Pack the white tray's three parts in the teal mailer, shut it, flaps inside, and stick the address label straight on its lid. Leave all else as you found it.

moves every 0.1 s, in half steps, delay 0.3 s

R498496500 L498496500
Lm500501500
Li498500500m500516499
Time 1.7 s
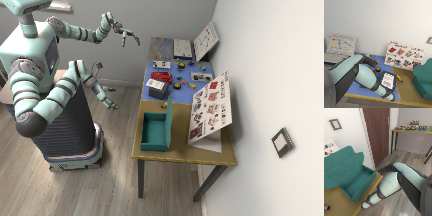C548 R455660401566567533524523406080t513490603i518589604m503590605e396637341 L463649511530560426407501463080t513510603i518411604m503411605e390675573

Li496500500m500537488
Li496500500m501547468
Li497500500m502536463
Lm501516473
Lm501504488
Lm500502494
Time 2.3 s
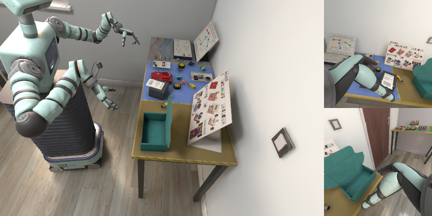C548 R455660401566567533524523406080t513490603i518589604m503590605e396637341 L463649511530560426407501463065t513510603i514411604m504455585e390675573

Lm500500496
R496490501e498486500 L496490501m500500497e495482511
R494476501500500498500e492456501 L494474501500500498500e486448528
R494458501e490438501 L492458501e481420533
R494446501e490436503 L492448501e482408529
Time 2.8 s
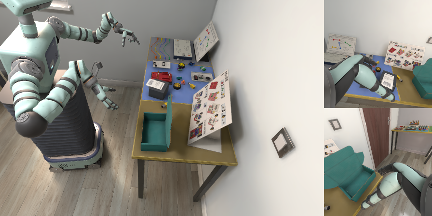C548 R455660401566568533524523406080t513490603i518589604m503590605e396637341 L463649511530560426407501463060t513511603i513411604m505464563e390675573

R496446501e492442503 L496446501e485412520
R498454500e494450503 L500454502e486424512
R500460500e497454505 L502460502e485432508
R502464502e497456505 L502466502e485438506
R500476502e499464504 L500478500e485448506
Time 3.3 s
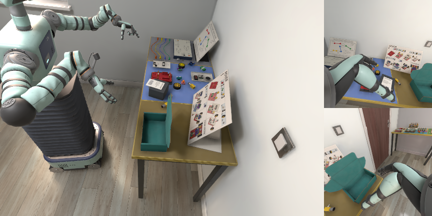C548 R455648401567567533524523406080t513490603i518589604m503590605e393621342 L462636511531560426407502463060t513511603i513411604m505463563e386654581

R498492500500500502500e500482502 L498492502500500502500e491470505
Re502496502 Le500488502
L500500500
hold
hold
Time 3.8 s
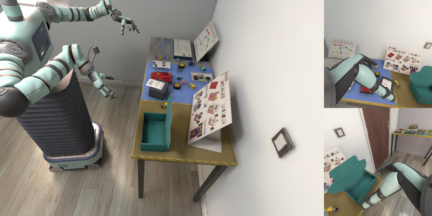C548 R455642401566568533524523406080t513490603i518589604m503590605e392610342 L463631511530560426407501463060t513511603i513411604m505463563e382639583

B500500499
L494494501 B501502495
B503506487
B504510478
B506514470
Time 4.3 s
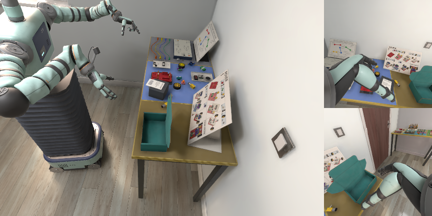C548 R455642401566568533524523406080t513490603i518589604m503590605e392610342 L464631511530560426407501463060t513511603i513411604m505463563e382639583

R499496506 B508517462
B510520455
B511523449
B512525443
B514527437
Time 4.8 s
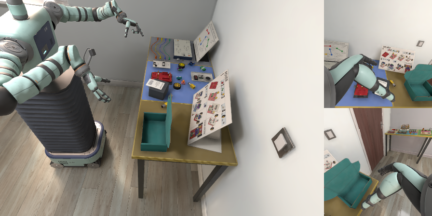C548 R451642396569568527515523404080t513490603i518589604m503590605e383611344 L469631505523560423404501472060t513511603i513411604m505463563e395639584

B515530431
B516532427
B517533424
B518534422
B518535420
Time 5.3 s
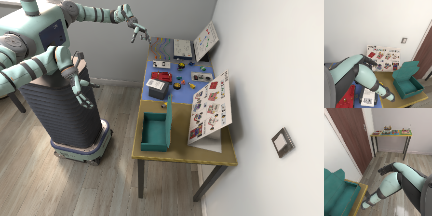C548 R438642386573567511493523403080t513490603i518589604m503590605e360610350 L481631488505560420400501495060t513511603i513411604m505463563e427639582

B518535420
B518535420
B518535420
B518534422
B517533426
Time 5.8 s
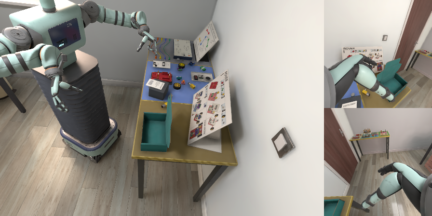C548 R417642377572568486461523411080t513490603i518589604m503590605e334610367 L491631459478560423404501528060t513511603i513411604m505463563e467639568

B516531429
B515529433
B514527438
B512525443
B510522450
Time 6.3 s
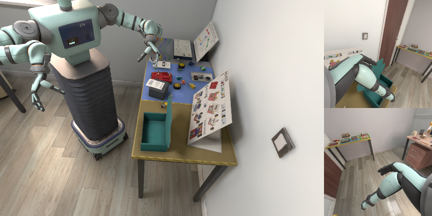C548 R398642376565568466437523426080t513490603i518589604m503590605e314610390 L492631433457560433416501554060t513511603i513411604m505463563e500639543

B509519457
B508516464
B506513472
B504509480
B502505489
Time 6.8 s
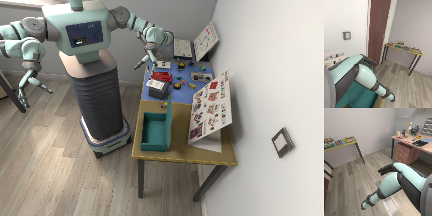C548 R384642378557568454424523440080t513490603i518589604m503590605e304610410 L487631415445560442428501570060t513511603i513411604m505463563e518639521

hold
hold
hold
hold
hold
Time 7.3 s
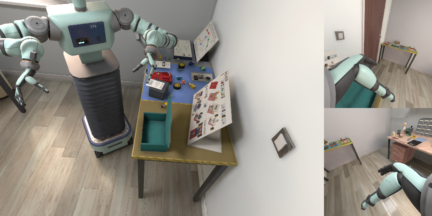C548 R380642379555568451421523444080t513490603i518589604m503590605e302610416 L486631411442560445432501573060t513511603i513411604m505463563e523639513

hold
hold
hold
L512486502496496501500t500499500i500501500
L530474500494490499500t500494501i500506501
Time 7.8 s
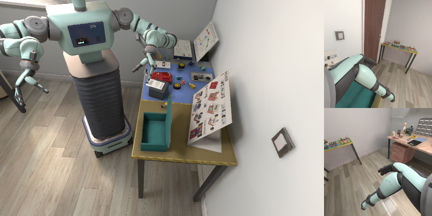C548 R380642378555568451421523444080t513490603i518589604m503590605e302610416 L486631411442560445432501573060t513511603i513411604m505463563e523639513

L550462497492482497500t500488501i500511501
L566452496488476498500t500485501i500515501
L577448499484474498500i500509501
L581446500484472498500t500491501i500510501m500500499
L585448504486470498500t500498500i500502500
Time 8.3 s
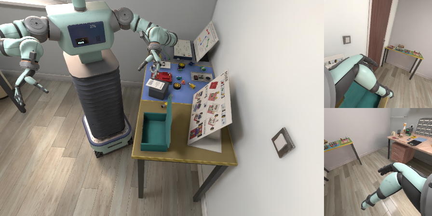C548 R380642378555568451421523444080t513490603i518589604m503590605e302610416 L494625410448558437425505566048t513502604i513420605m505463563e524637514

L588450507486468498500t500492500i500505500
L589456511486468500500t501481497i501515498m500500498
L589462517488468502500t500500499i500499500m500500501
L593470525490468501500i499495500m500500501
L591480531492466503500t499510501
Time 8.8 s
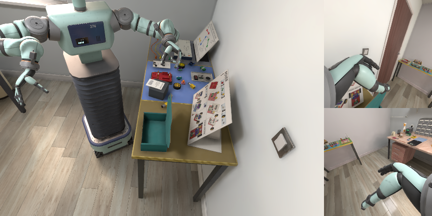C548 R380642379555568451421523444080t513490603i518589604m503590605e302610416 L519611410469548418410514542030t513490605i513431606m505463562e525634518

L591488539493466505500
L589494544495466505500
L588502548497466505500
L584508550497466505500
L580516553499466506500e502502528
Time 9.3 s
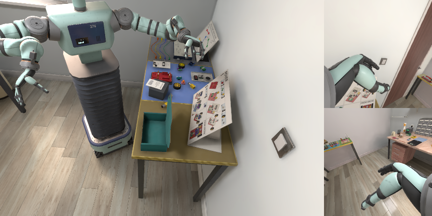C548 R380642379555568451421523444080t513490603i518589604m503590605e302610416 L543606417492541409402514514032t513491605i513430606m505463562e527632523

L577522558501466508500
L573526560501468508500
L568532563501468508500
L562538566503468510500
L558544566503470510500e498506531
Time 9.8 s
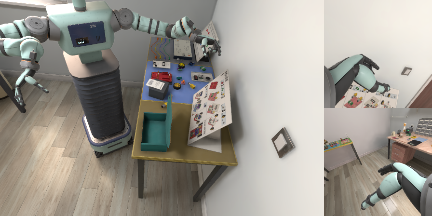C548 R380642379555568451421523444080t513490603i518589604m503590605e302610416 L569610434521540411402507480033t512492605i512429606m505463562e527633531

L554548567505470509500
L550548569506472511500
L545552570506472511500
L541556571506472511500
L535558572508472511500e493524519
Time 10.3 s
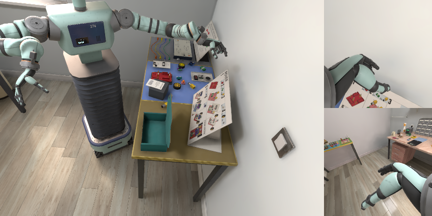C548 R380642379555568451421523444080t513490603i518589604m503590605e302610416 L585621451540544420410500456033t512492605i512429606m505463562e526635539

L530560570508474511500e487548506
L524562571508474511500e481570493
L521564572508474513500e479564493
L516566570510476513500e477556497
L510566571510476513500e478550499
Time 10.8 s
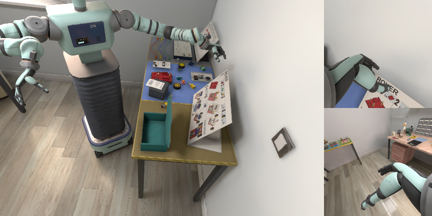C548 R380642379555568451421523444080t513490603i518589604m503590605e302610416 L597639473554554436426494433033t512492605i512429606m505463562e524642546

L504568572510476513500e476550499
L500568571510478513500e474548500
L496568569510478515500e476540501
L494570570510478515500e473542498
L490570570512478514500e474540500
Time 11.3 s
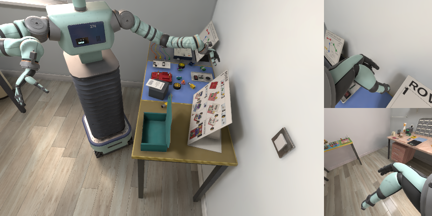C548 R380642379555568451421523444080t513490603i518589604m503590605e302610416 L600657492559565452443492418033t512492605i512429606m505463562e518657546

L488568568512478514500e477528507
L486568569510478515500e476530503
L484568569510480515500e473532498
L484568569512480516500
L483564565512480514500
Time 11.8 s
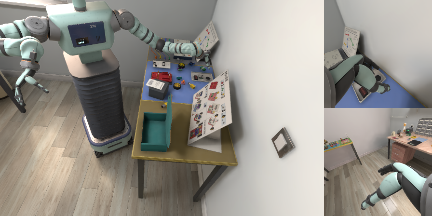C548 R380642379555568451421523444080t513490603i518589604m503590605e302610416 L598678512557577471462493408033t512492605i512429606m505463562e511668548

L484556557510484511500
L486542542507488509500
L490526530505492507500
L495516519503494504500
L497506508
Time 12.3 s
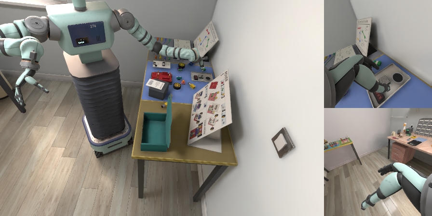C548 R380642379555568451421523444080t513490603i518589604m503590605e303610416 L594696530549586488479498402033t512492605i512429606m505463562e504674550

hold
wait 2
L498496502
L501504504
L505518505500498502500
L511532506
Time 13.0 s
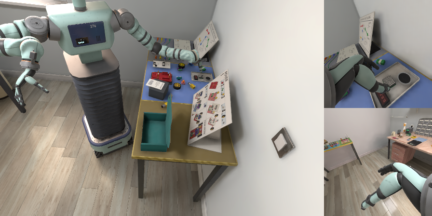C548 R380642379555568451421523444080t513490603i518589604m503590605e303610416 L592701535547588492484500401033t512492605i512429606m505463562e503675550

L515544508500496500500e512490498
L515546508e512490496
L511542508500498500500e509492491
L507532505500498500500
L503524504
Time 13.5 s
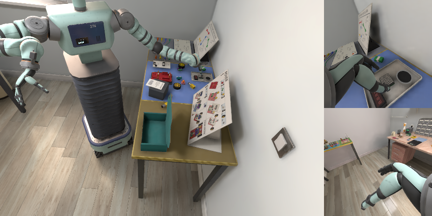C548 R380642379555568451421523444080t513490603i518589604m503590605e303611416 L595710536546589494487500401033t512492605i512429606m505463562e505674550

L501520504
L500514502
L498508500
L498502500
hold
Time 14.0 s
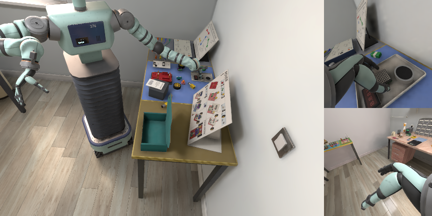C548 R380642379555568451421523444080t513490603i518589604m503590605e303610416 L597719537546589495488500401033t512492605i512429606m505463562e506673547

hold
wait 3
L496494503
hold
hold
L498496500
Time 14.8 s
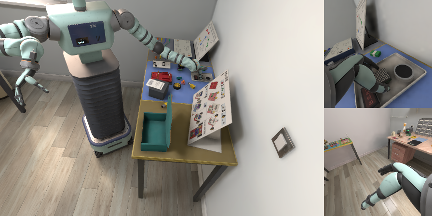C548 R380642379555568451421523444080t513490603i518589604m503590605e303610416 L597720537546589494488500401033t512492605i512429606m505463562e507673547

hold
Lt500495500i500503500
L498498500
L498500500i500503500
Lt500496500i500505500
Lt500496500
L498496502t500496500i500506500
Lt500496500i500506500
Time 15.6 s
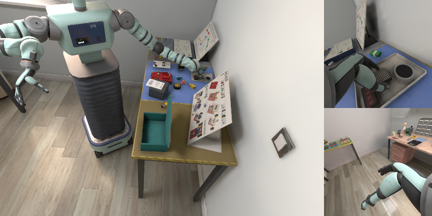C548 R380642379555568451421523444080t513490603i518589604m503590605e303610416 L597720537546589494488500401027t513488605i512432606m505463562e506673547

Lt500495500i500507500
L498488500t500496499i500504499
L498472500t500491498i501509498m500500498
L492456503t501486497i502514497m500500497
L486442504t501485497i502514497
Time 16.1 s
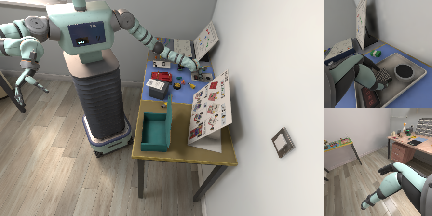C548 R380642379555568451421523444080t513490603i518589604m503590605e303610416 L597720537546589494488500401021t513484605i512438606m505463562e506673547

L473432496500504500500i502515497m500500497
L454430478500510500500t502485497
L440440462500518500500m500500497e460536500
L432462447500528500500e456538500
L428478436500532500500e456534504
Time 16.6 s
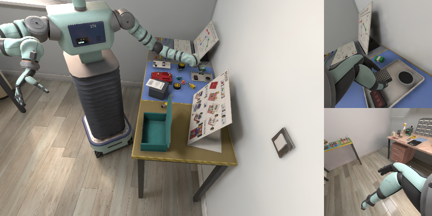C548 R381642379555568451421523444080t513490603i518589604m503590605e303610416 L595710537546589494487500401019t512483605i513439606m505463560e504675550

L427488430500532500500m500500498e460530502
L427492428500532500500e463526497
L427494430498530500500e465522495
L425494430498528502500m500500498e468520490
L425494428500528502500e470518486
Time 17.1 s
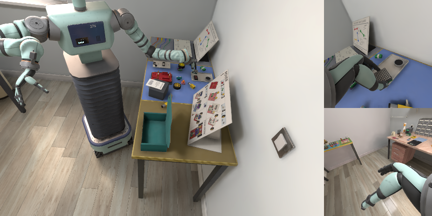C548 R380642379555568451421523444080t513490603i518589604m503590605e303611416 L576698521543588482462500407019t513483605i513439606m505463556e492684551

L425494428500528500500e471518484
L425494428498526500500m500499499e473516482
L427496428498526502500e474514477
L427496430500526502500e478512473
L427494428500524500500e480512473
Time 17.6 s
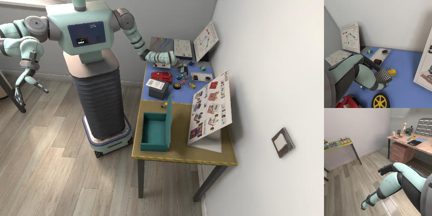C548 R380642379555568451421523444080t513490603i518589604m503590605e303611416 L556697501537588472439501421019t513483605i513439606m505463553e483689548

L429494427498524500500e483510468
L431492425498526502500e485506466
L435492425498528502500e489504463
L436490424498526500500e494502460
L438490422500526500500e498500456
